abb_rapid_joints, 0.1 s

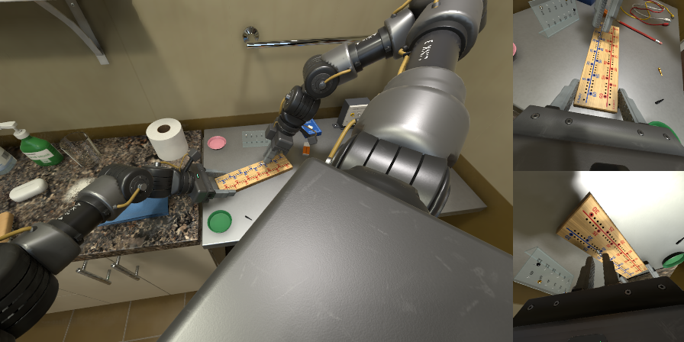R joints -4 105 -28 127 -32 0 85, 354 -461 46, 28 29 -92, -59 81 7, 16. L joints 72 -20 -100 54 -34 25 -127, 406 -315 18, -37 -74 -56, -90 44 0, 70. Torso joints 726. Camera 96 -61 566, 38 -50 -78, -80 -60 0
T_ROB_R: MoveAbsJ [-4.4,104.9,-27.8,127.1,-32.2,-0.2,85.4], vmax, fine, tool0;
T_ROB_R: g_MoveTo 16.0;
T_ROB_L: MoveAbsJ [71.7,-19.6,-99.7,54.3,-34.5,25.4,-126.7], vmax, fine, tool0;
T_ROB_L: g_MoveTo 69.7;
Set_torso [726.1];

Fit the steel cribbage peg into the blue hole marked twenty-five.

T_ROB_R: MoveAbsJ [3.8,106.6,-48.4,124.2,-11.2,6.9,70.2], vmax, fine, tool0;
T_ROB_L: MoveAbsJ [71.8,-19.7,-99.8,53.9,-34.5,25.6,-126.7], vmax, fine, tool0;
T_ROB_L: g_MoveTo 59.8;
